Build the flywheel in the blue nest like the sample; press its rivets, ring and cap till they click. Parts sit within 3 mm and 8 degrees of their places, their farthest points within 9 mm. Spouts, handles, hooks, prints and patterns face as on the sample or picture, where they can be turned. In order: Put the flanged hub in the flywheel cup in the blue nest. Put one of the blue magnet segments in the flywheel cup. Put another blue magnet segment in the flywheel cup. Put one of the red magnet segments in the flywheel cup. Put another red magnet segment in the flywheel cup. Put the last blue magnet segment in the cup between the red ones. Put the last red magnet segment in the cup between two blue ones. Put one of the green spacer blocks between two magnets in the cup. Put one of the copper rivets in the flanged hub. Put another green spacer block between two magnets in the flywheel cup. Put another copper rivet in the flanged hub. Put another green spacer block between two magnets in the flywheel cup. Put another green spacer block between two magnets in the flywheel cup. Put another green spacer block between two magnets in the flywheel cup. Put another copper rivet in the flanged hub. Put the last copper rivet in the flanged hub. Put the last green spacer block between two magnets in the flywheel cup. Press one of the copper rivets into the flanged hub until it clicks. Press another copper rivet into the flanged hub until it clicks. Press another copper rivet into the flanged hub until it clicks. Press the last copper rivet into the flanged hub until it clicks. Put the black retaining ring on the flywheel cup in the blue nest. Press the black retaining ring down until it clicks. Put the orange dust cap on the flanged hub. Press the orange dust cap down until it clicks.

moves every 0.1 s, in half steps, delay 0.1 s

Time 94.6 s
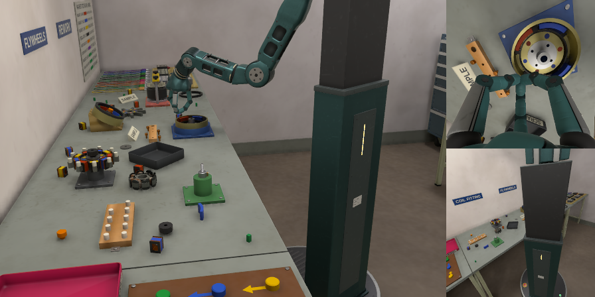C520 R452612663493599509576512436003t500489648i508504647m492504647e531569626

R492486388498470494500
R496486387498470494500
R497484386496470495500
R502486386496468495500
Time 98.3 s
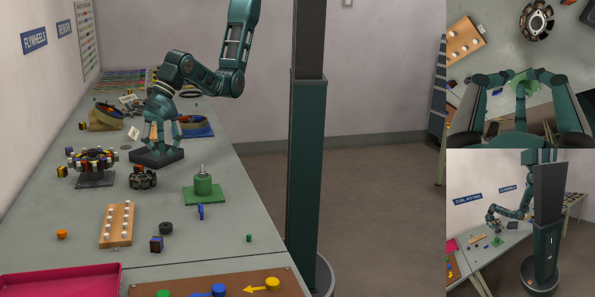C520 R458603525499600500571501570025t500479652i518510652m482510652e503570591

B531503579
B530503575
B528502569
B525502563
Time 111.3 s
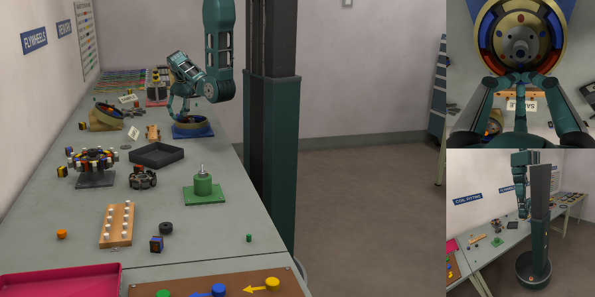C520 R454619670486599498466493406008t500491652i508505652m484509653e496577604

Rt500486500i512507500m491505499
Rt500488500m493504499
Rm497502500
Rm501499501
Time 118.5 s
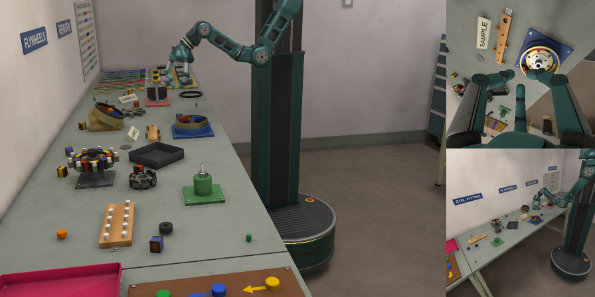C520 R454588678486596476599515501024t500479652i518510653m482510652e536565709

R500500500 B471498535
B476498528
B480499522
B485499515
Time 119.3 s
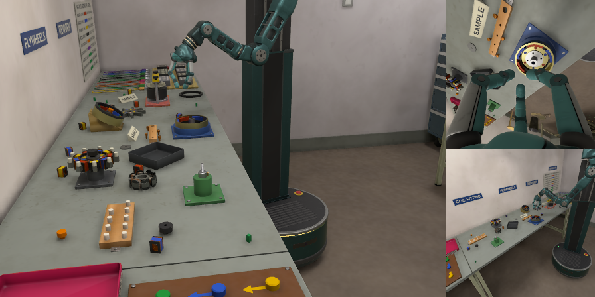C520 R457588677489596474598515515024t500479652i518510653m482510652e534565720

B478499480
R497500508500502500500 B467500465
B457501451
B448503441
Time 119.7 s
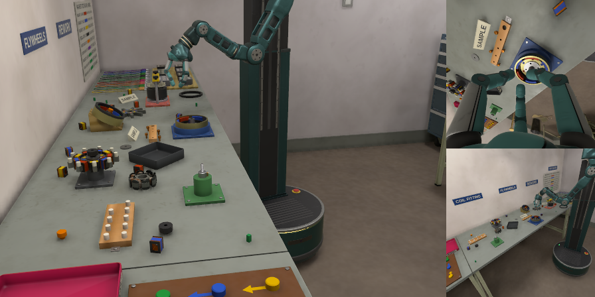C520 R450588690488596475598515510024t500479652i518510653m482510652e530565728

R498498505 B441504436
R500498504 B436505433
B432505431
B429506430
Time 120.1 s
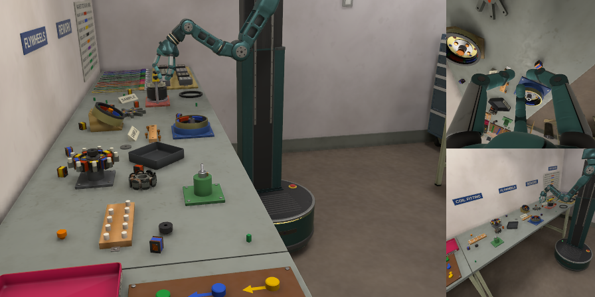C520 R431588734484596477599515494024t500479652i518510653m482510652e517565755

B428506430
B429507432
B432506437
B436506443
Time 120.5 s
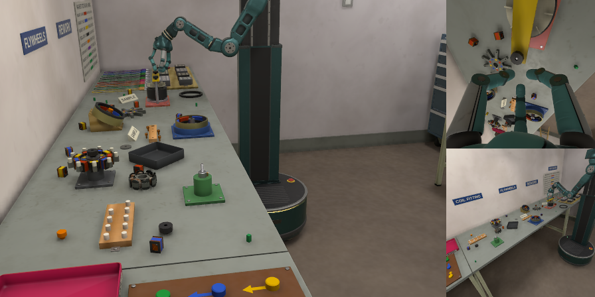C520 R418588788480596481596515474024t500479652i518510653m482510652e506565792

B442505450
B449504457
R500500496 B458504467
B467503474
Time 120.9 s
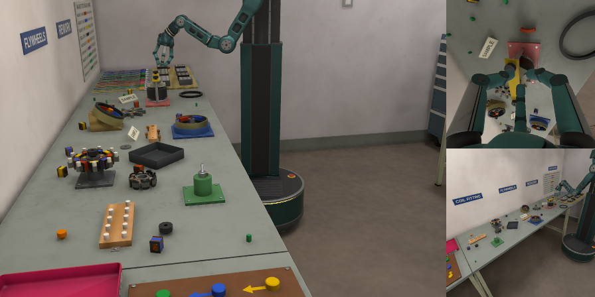C520 R415588831477596483591515461024t500479652i518510653m482510652e503565823

R501500493 B478503484
R501500491 B488502494
hold
hold
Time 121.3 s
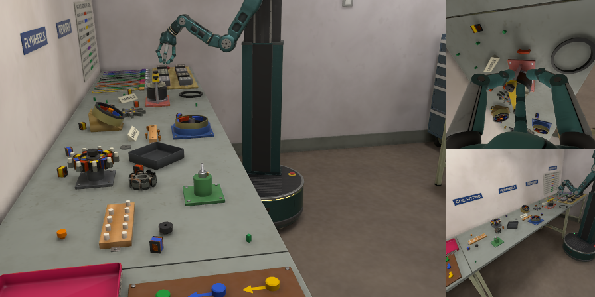C520 R416588845476596484589515457024t500479652i518510653m482510652e504565836

hold
hold
hold
hold
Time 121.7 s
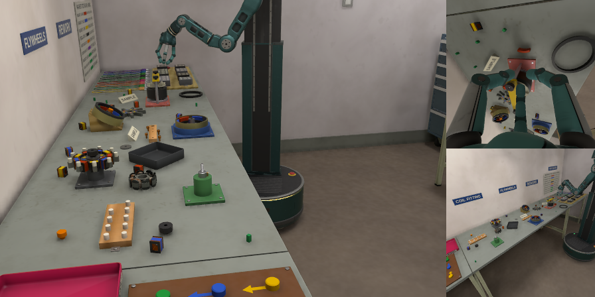C520 R416588844476596485589515457024t500479652i518510653m482510652e504565836

hold
hold
R497502499 B500500500
R488514497500498494500
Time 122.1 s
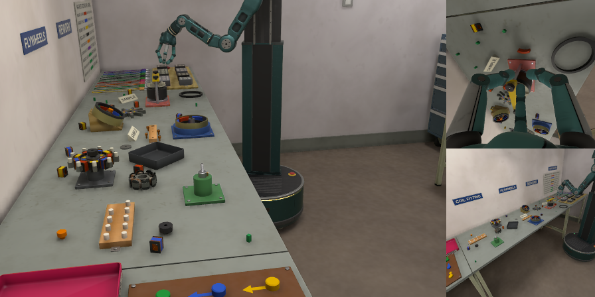C520 R416588844476596485589515457024t500479652i518510653m482510652e504565836

R475532491497496488500
R467560488497494484500
R464578487497492484500
R474572489496494486500
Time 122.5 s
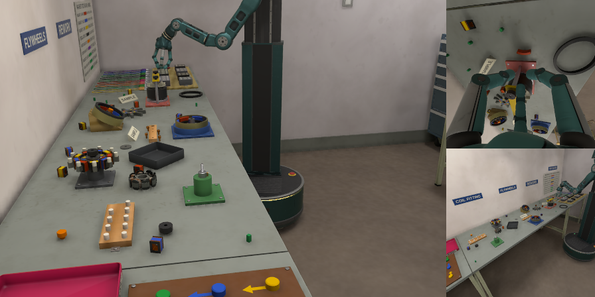C520 R411597843486597483591506459024t500479652i518510653m482510652e499562836

R482550493497496493500
R492526497
R499508498500500500500
hold
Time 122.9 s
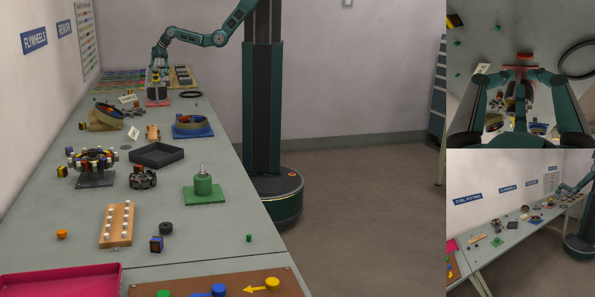C520 R408606841491598481592501462024t500479652i518510653m482510652e494558837

hold
hold
R499516503
R499532503
R501552502
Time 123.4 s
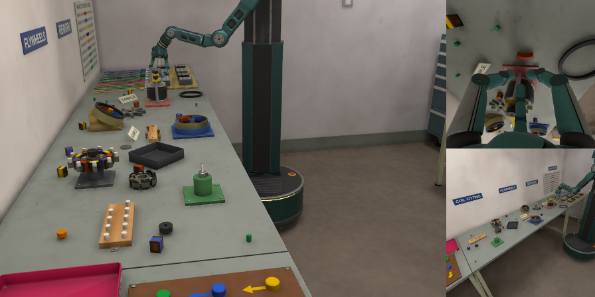C520 R408607841491598481592501462024t500479652i518510653m482510652e494558837

R501562502
R503558501
R500542500
R500522500
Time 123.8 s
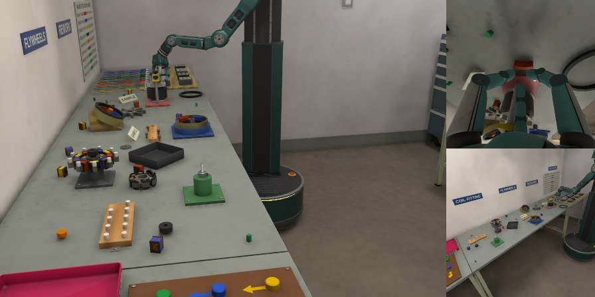C520 R408619842492598481592500462024t500479652i518510653m483510652e495559837

hold
hold
hold
hold
R502516499
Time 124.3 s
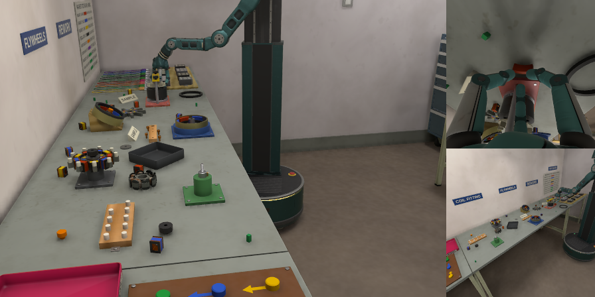C520 R408621842491598481592501462024t500479652i518510653m482510652e494558837

R501530497503498501500
R501536497
R500530500
R500522500
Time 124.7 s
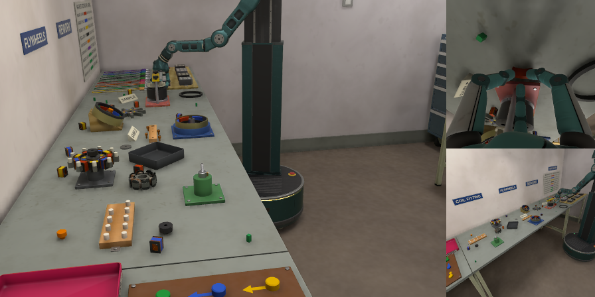C520 R408626841491598482593501462024t500479652i518510653m482510652e494558837

R500514500
hold
hold
hold
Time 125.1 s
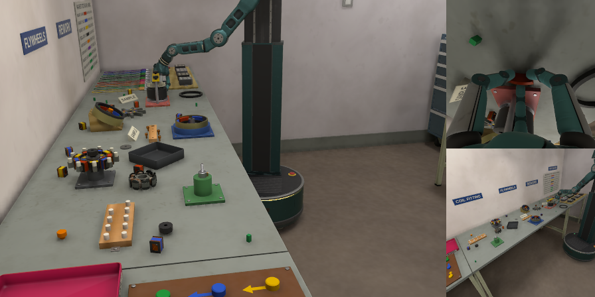C520 R408630841491598482593502462024t500479652i518510653m482510652e493558837

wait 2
Rt500505500i495497500m504498500
hold
Rt500505500i495497500m504498500
Rt500505500i495497500m504498500
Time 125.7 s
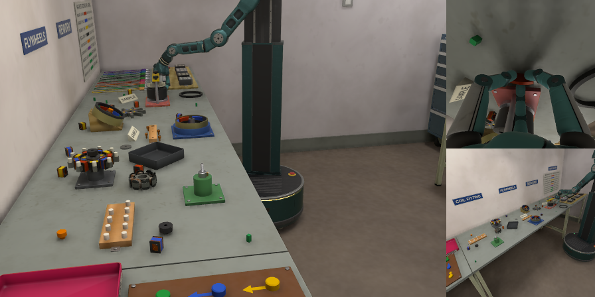C520 R408630841491598482593502462017t500484653i514508653m485509653e493558837

Rt500505500i495497500m500500499
Rt500505500i495497500
Rt500506499i494497499m500500499
Rt500506500i494497499
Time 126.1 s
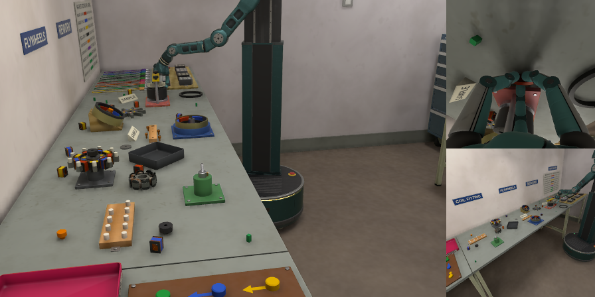C520 R408630841491598482593502462010t500489653i509505653m484509652e493558837

Rt500505500m500500501
Rt500501499i497498498m503498499
Rt500504496i493496495m507496496
Rt500506495i490494493m510494494
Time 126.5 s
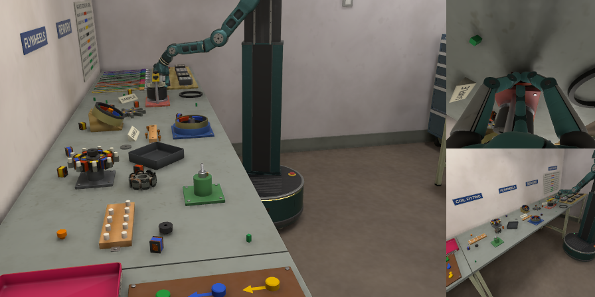C520 R408630841491598482593502462006t500492653i507504653m484509653e493558837

hold
Rt500507497i490494494m509495496
hold
Rm509495496
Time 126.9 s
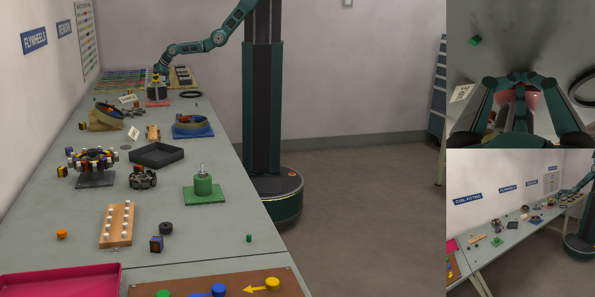C520 R408630841491598482593502462004t500493652i506503652m486508652e493558837

hold
R500486500t500507496i489494493m510494495
R500464500
R500434500
